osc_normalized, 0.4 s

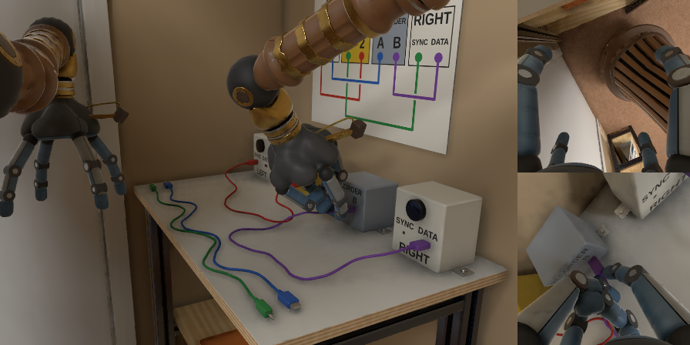R 642 -117 844, 54 -18 -82, -78 26 -57, 0, tips 0 19 148, 11 1 179, 0 -25 109, -10 0 178. L 313 247 861, -7 -15 -99, 11 -98 14, 195, tips 0 110 179, 110 0 179, 0 -110 179, -110 0 179. Base. Camera 1 -575 1127, 68 69 -26, 71 -70 0

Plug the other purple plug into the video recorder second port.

[0.020, -0.021, 0.005, 0.000, 0.000, 0.000, 1.00, 0.000, 0.000, 0.000, 0.000, 0.000, 0.000, 0.000, 0.000, 0.000, 0.000, 0.000, 0.000, 0.000, 0.000, 0.000, 0.000, 0.000, 0.000, -1.00, 0.000, 0.000, 0.000, 0.000, 0.000, 0.000, 0.000, 0.000, 0.000, 0.000, 0.000, 0.000, 0.000, 0.000, 0.000]
